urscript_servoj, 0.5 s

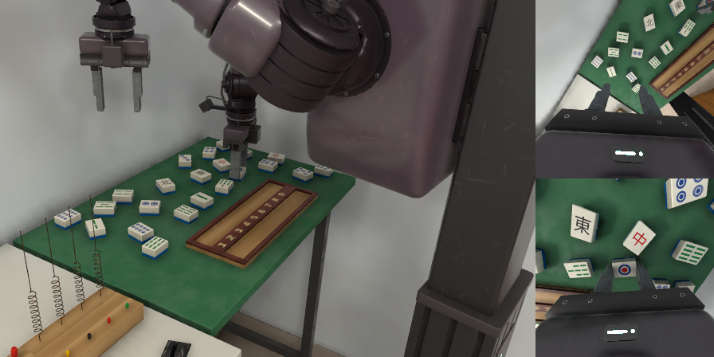R joints 92 34 -119 88 -62 2 -60, 502 -193 21, 0 0 -100, 40 -92 0, 39. L joints 122 23 -120 91 -73 29 109, 523 120 247, 0 0 -100, -71 -71 0, 52. Torso joints 743. Base. Camera -237 686 568, 53 -72 -44, -78 -62 6
servoj([1.5995, 0.5995, -2.0777, 1.5377, -1.0807, 0.0396, -1.0424]) # right
rq_move(164) # right
servoj([2.1335, 0.3991, -2.0944, 1.5847, -1.2798, 0.5059, 1.9063]) # left
rq_move(134) # left
set_torso([0.743])
set_base([0.000, 0.000, 0.0000])

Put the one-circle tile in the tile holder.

servoj([1.6447, 0.6207, -2.0507, 1.5862, -1.1327, 0.0538, -1.0041]) # right
rq_move(186) # right
servoj([2.1016, 0.3902, -2.0945, 1.5847, -1.2600, 0.4793, 1.9187]) # left
set_base([0.000, 0.000, 0.0003])
